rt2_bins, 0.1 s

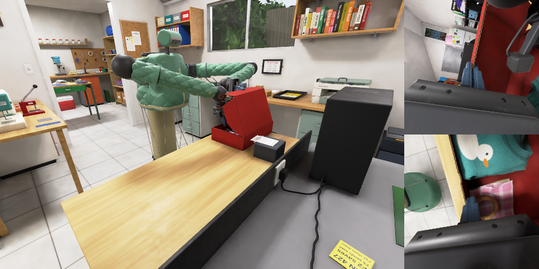R 765 -139 73, 1 31 -95, 100 -2 0, 0. L 836 -75 280, 91 -42 -2, -3 0 -100, 3. Base. Camera 1409 -1026 468, -63 67 -39, 73 68 -2

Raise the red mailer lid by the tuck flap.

0 128 128 128 128 128 128 249 128 128 127 127 125 128 245 128 128 128
